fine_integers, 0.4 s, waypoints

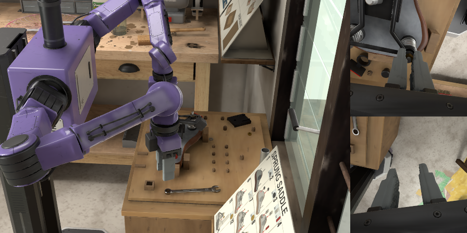R 409 -351 1038, 0 0 -100, 42 -91 0, 34. L 361 125 926, 0 0 -100, -100 -3 0, 12. Base. Camera 490 -1301 1793, -5 85 -53, 100 6 1
40882,-35113,103753,-30670,-6746,-60,3369,36066,12502,92553,22574,-21806,-3,1197,0,0,0

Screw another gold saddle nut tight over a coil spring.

40884,-35046,103778,-30677,-6747,-60,3369,36126,12565,92536,7290,-30518,-33,19,-1,-1,4
